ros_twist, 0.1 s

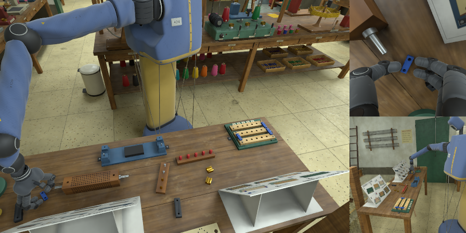R 440 -1016 9, 1 0 -100, 51 -86 1, 29, tips 0 -26 159, 15 25 161, -15 25 160. Base. Camera 1099 -800 880, -57 45 -68, 60 80 2

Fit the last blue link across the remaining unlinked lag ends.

twist: {linear: {x: 0.000, y: 0.000, z: 0.000}, angular: {x: 0.00, y: 0.00, z: 0.00}}
gripper: {position: 0.021}
thumb: {thumb_x: 0.000, thumb_y: 0.059, thumb_z: 0.000}
index: {index_x: 0.000, index_y: -0.061, index_z: 0.001}
middle: {middle_x: 0.000, middle_y: -0.057, middle_z: 0.001}
cmd_vel: {linear: {x: 0.000, y: 0.000}, angular: {z: 0.00}}
